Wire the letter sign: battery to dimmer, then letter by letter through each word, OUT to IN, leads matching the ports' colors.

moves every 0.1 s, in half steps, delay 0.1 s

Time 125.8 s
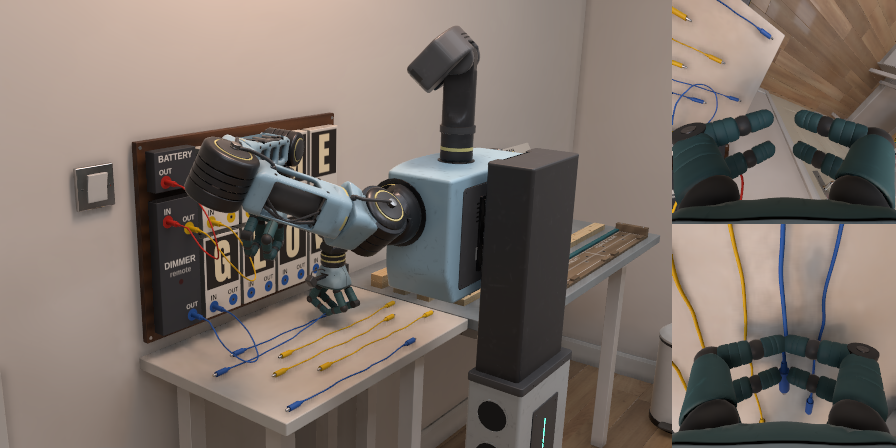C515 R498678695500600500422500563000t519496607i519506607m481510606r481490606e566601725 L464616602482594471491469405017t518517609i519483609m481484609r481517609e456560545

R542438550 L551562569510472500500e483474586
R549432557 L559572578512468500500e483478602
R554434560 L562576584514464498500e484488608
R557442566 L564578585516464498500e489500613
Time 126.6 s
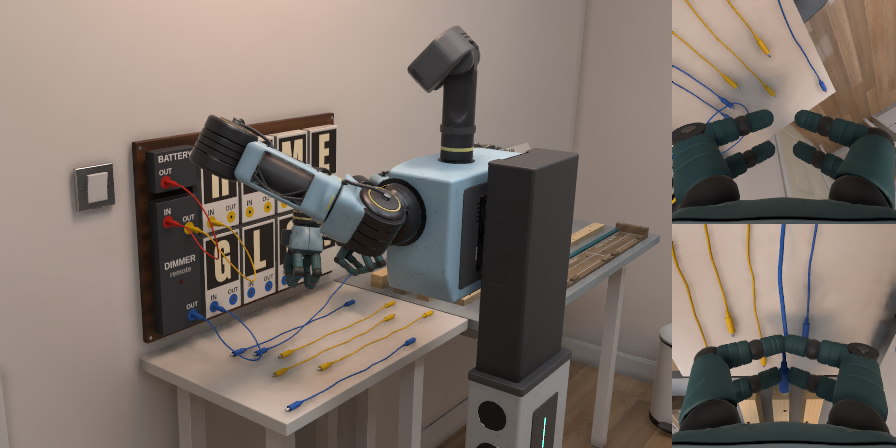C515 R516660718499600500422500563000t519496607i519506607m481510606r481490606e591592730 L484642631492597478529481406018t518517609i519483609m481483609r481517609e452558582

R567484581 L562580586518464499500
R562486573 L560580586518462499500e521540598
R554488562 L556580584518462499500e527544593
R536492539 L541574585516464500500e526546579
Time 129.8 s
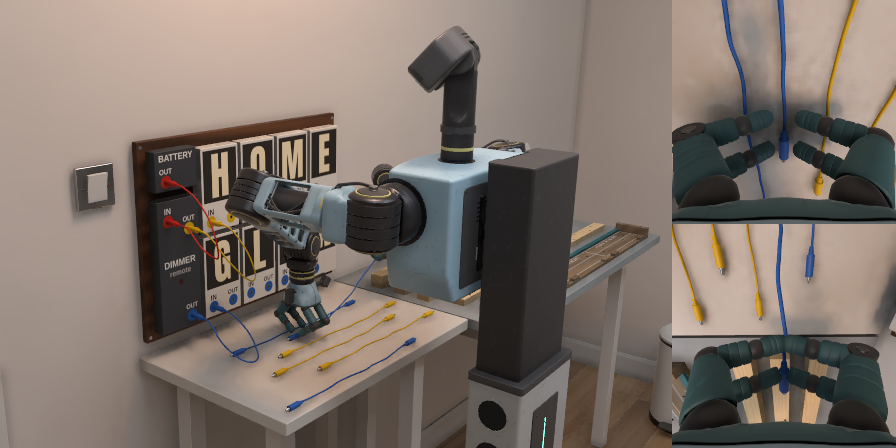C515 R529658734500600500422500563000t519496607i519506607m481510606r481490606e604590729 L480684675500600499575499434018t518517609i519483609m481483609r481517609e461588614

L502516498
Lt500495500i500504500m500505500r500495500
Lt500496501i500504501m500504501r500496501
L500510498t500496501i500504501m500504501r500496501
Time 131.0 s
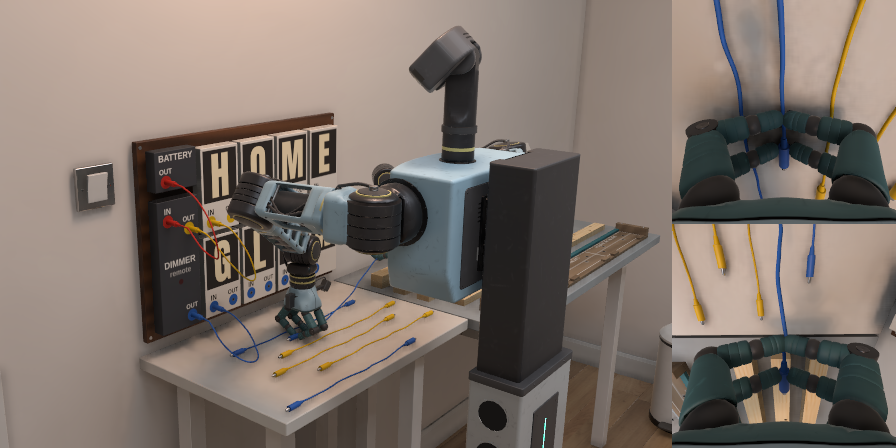C515 R529657734500600500422500563000t519496607i519506607m481510606r481490606e604590729 L480686675500600500575500434000t518506608i519492608m481487608r481513608e461588614

Lt500493494i500513490m500513491r500487491
Lt499488489i500520481m500520482r500479482
Lt500486487i500521478m500521480r500479480
Lt500487488i500519480
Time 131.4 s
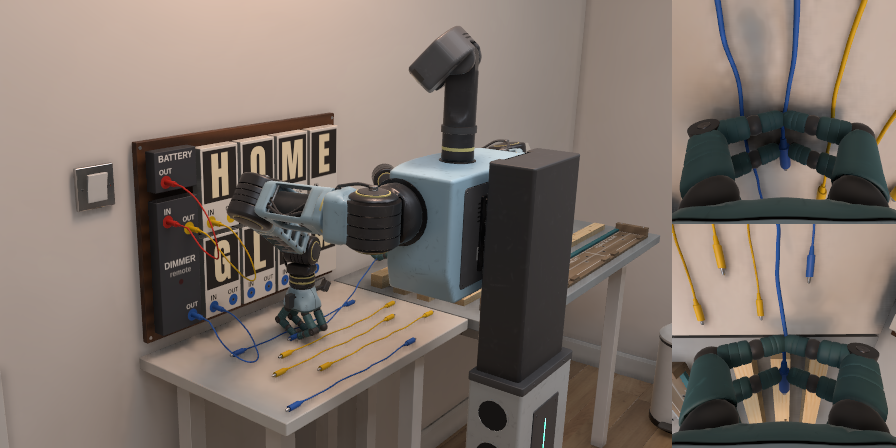C515 R529658734500600500422500563000t519496607i519506607m481510606r481490606e604590729 L480686675500600500575500434000t519505607i519494607m481490606r481510606e461589614

L499496496i500519481m500519482r500481482
L499484496
L499468496
L501456496
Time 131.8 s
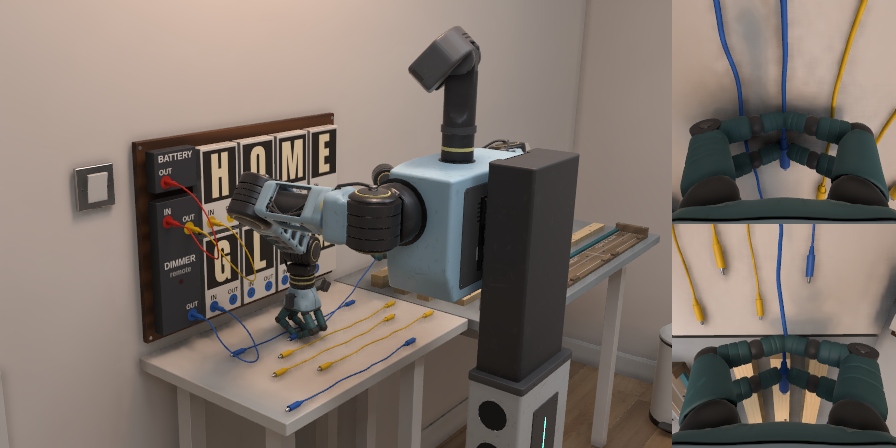C515 R529658734500600500422500563000t519496607i519506607m481510606r481490606e604590729 L480685675500600500575500434000t519504606i519495607m481490606r481510606e461587613

L501466496
L502480498
hold
hold
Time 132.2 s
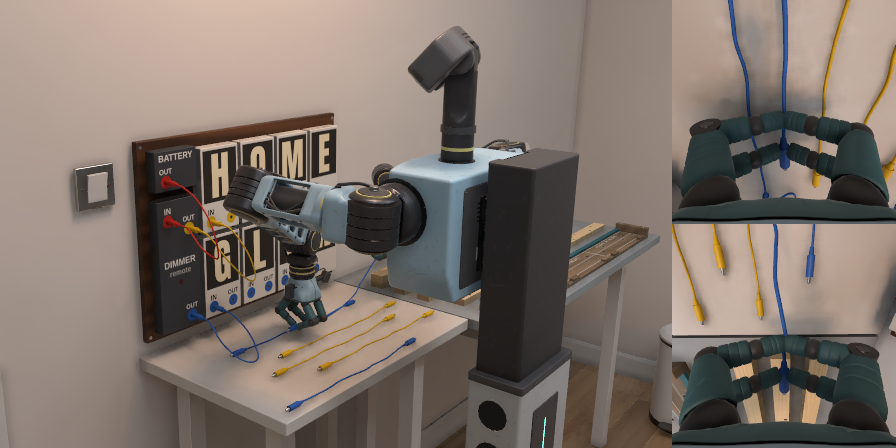C515 R529657734500600500422500563000t519496607i519506607m481510606r481490606e605590729 L480680675500600500575500434000t519504607i519495607m481490606r481510606e460585612

hold
hold
R494498489501492504500 L501484494500510500500
R487496480501482508500 L501468492498520500500
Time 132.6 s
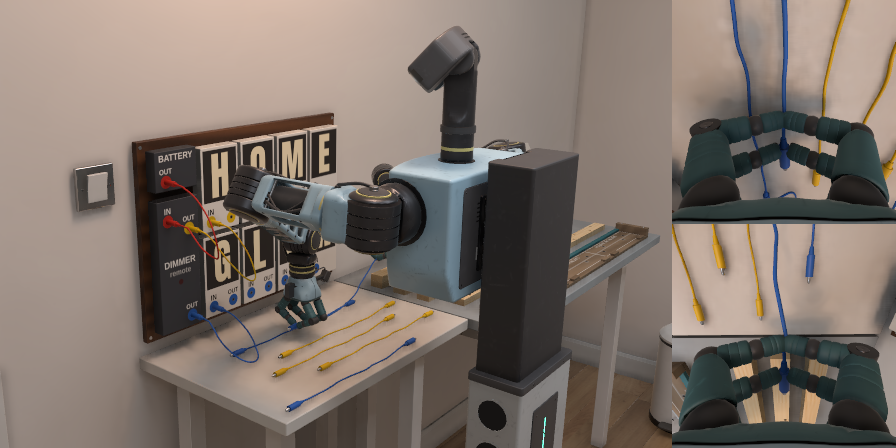C515 R529658733499600500421499562000t519496607i519506607m481510606r481490606e605590729 L480679675500600500574500433000t519504607i519495607m481490606r481510606e460584612

R479494471500472512500e494496501 L500448490496530501500
R474494464500464514500e494496501 L500436488494536501500
R472494460499458516500e494498501 L500426486494540501500
R471494456499456516500e494502501 L500424486494544501500
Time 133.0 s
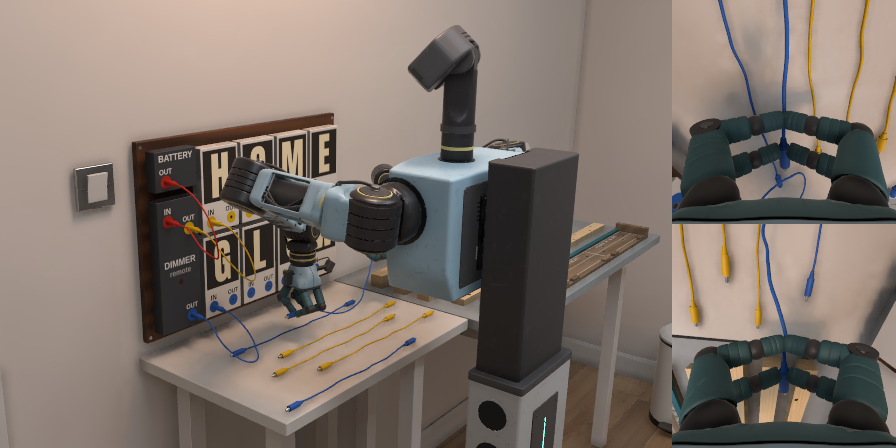C515 R524657728492600499411493545000t519496607i519506607m481510606r481490606e604589729 L480669673499600497559498419000t519504607i519495607m481490606r481510606e459579610

R471492456499454516500e494502501 L498430484492546501500
R469492454499454518500e492502501 L500438484492546499500
R469492454499454518500 L498454484492544499500
R471490454499454518500 L498468484492544499500
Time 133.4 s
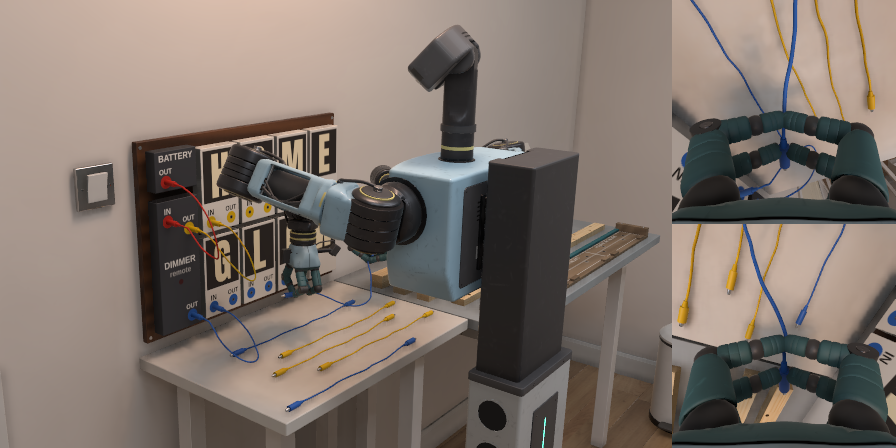C515 R519656721482598495403484520000t519496607i519506607m481510606r481490606e604589729 L480658671498600494535495407000t519504607i519495607m481490606r481510606e458573607

R471488454499454518500 L497480482492546501500e502490498
R470488452499454518500 L495488483492546501500e502492500
R470488452499456518500 L495492483492546501500e499494496
R473486454499456518500 L495492483494546499500e500494498
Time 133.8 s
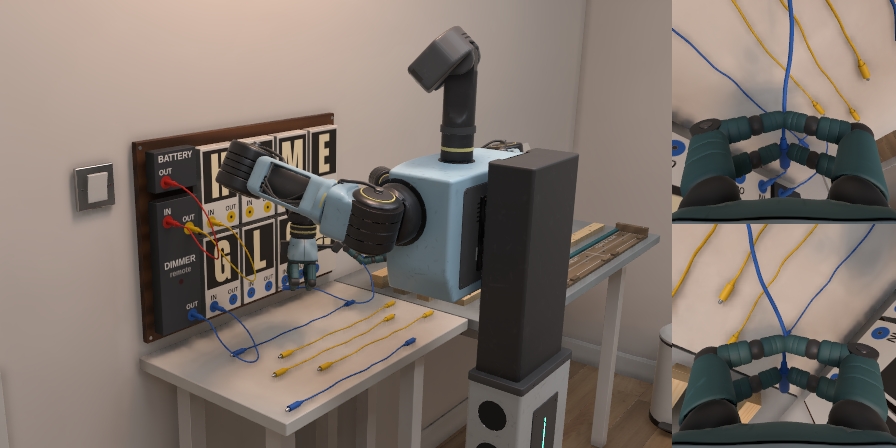C515 R513654713474596488404474493000t519496607i519506607m481510606r481490606e603590729 L479656668495599490508490401000t519504607i519495607m481490606r481510606e458572607

R471486454499454518500 L495492483494546499500e497500496
R471488454499454516500 L493492483492546501500e497498494
R471488454499454516500 L493494483492544501500e497498494
R471488454499454518500 L491494483492544501500e500496498
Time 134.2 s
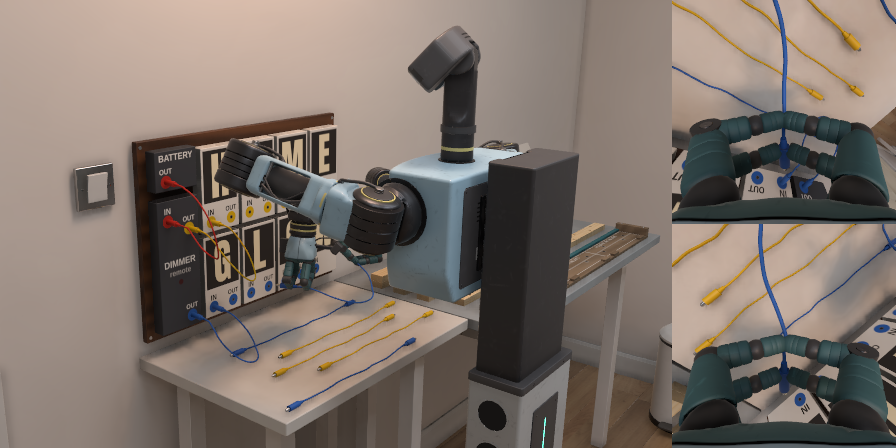C515 R508652705469593479412464468000t519496607i519506607m481510606r481490606e600591730 L478654666492599488481486403000t519504607i519495607m481490606r481510606e457571606

R469490456499454518500 L490496485492544501500
R468490462499456518500 L486498490494544501500
R460492478499460516500 L474510502494540501500
R450492494500464514500 L460526516494536499500
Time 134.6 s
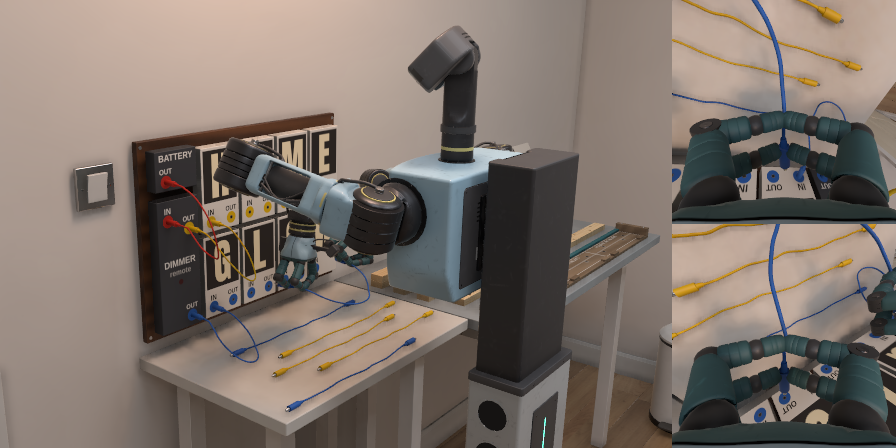C515 R502650699466589470428455447000t519496607i519506607m481510606r481490606e595592730 L475654664488598486457482412000t519504607i519495607m481490606r481510606e457571605

R441496513500470512500 L442546533496530501500
R434498529500474510500 L428560546496526501500
R436498534499478508500e439506499 L425564550498522500500e518554538
R442498533499482508500e443506497 L432558545498518500500
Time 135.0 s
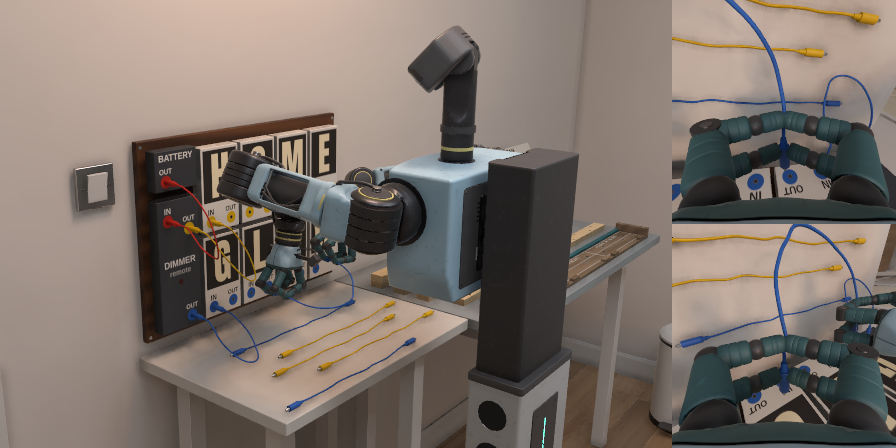C515 R491650702467587464441451436000t519496607i519506607m481510606r481490606e586594730 L464664671487598485442480421000t519504607i519495607m481490606r481510606e459579610

R463498522e465502497 L456538529500512502500
L478518514
hold
hold
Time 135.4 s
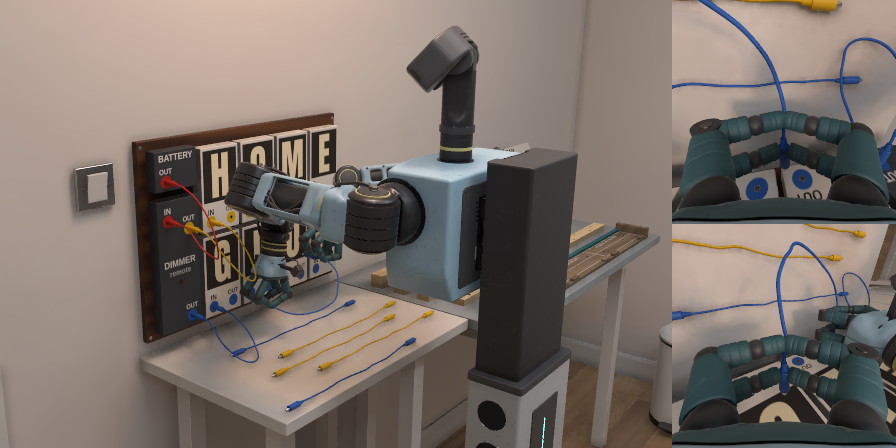C515 R487650705466586462446449433000t519496607i519506607m481510606r481490606e581594730 L458668675485598485438479424000t519504607i519495607m481490606r481510606e461583613

hold
hold
L491500491502502500500
R500498498 L479500485502504500500
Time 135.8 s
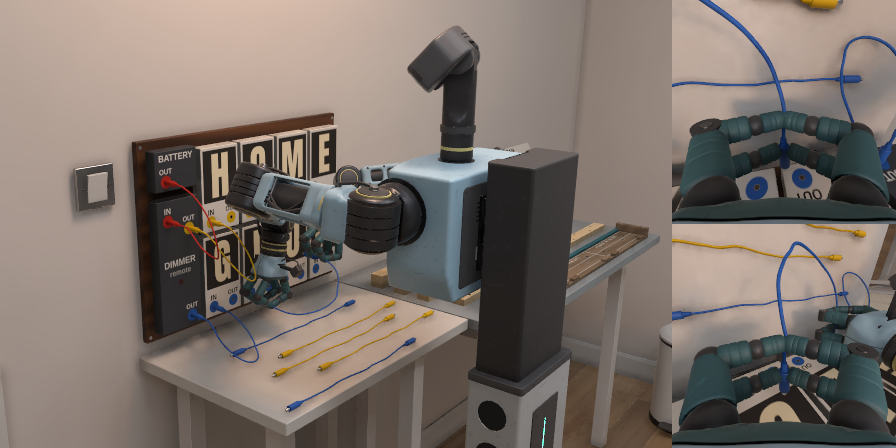C515 R487650705466586462446449433000t519496607i519506607m481510606r481490606e581594730 L457669675485598486438479424000t519504607i519495607m481490606r481510606e461583613

L471500480500506500500
L467502483500506500500
L470502490
L476500500500502500500
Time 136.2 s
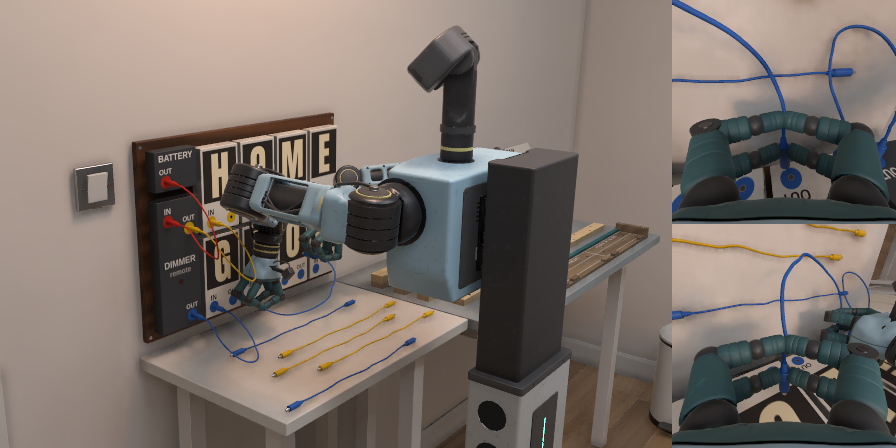C515 R486650705466586462446449433000t519496607i519506607m481510606r481490606e581594730 L452669673485598486436480426000t519504607i519495607m481490606r481510606e458583610

L481498505
L485498508
L487498508
L487498508502502502500
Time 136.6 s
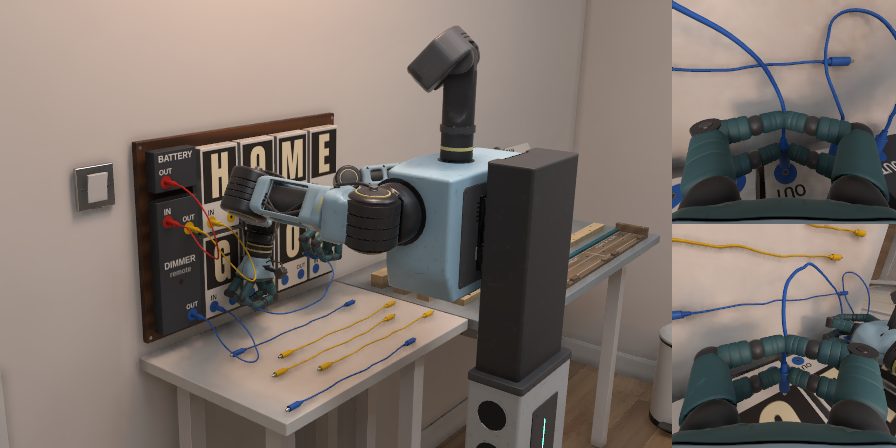C515 R487650705466586462446449433000t519496607i519506607m481510606r481490606e581594730 L449669674485598486435480426000t519504607i519495607m481490606r481510606e459585611

L485498508503502504500
L485498510505502505500
L482498513
L478498514
